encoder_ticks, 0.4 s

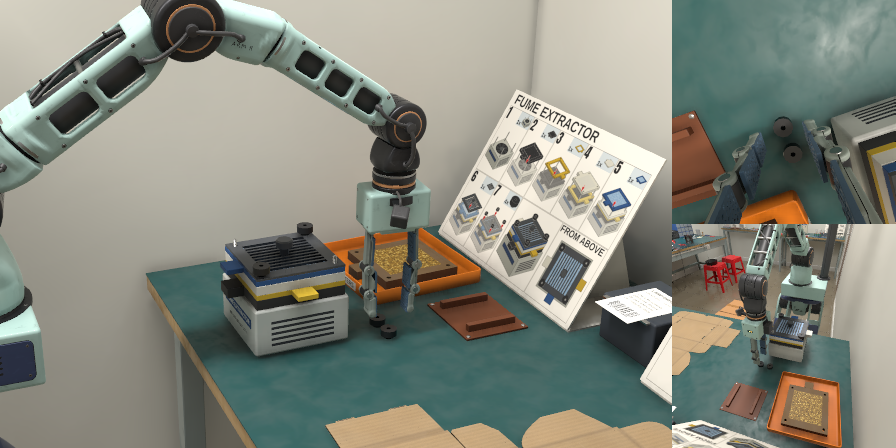R joints 9 48 10 78 -9 56 -83, 621 -30 66, -1 0 -100, -100 7 1, 46. Torso joints 325. Base. Camera -48 -1366 806, 37 85 -38, 92 -39 1
2150,2591,2160,2931,1945,2684,1104,46,325,0,0,2048

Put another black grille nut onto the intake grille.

2155,2609,2169,2937,1931,2661,1060,46,325,0,0,2048
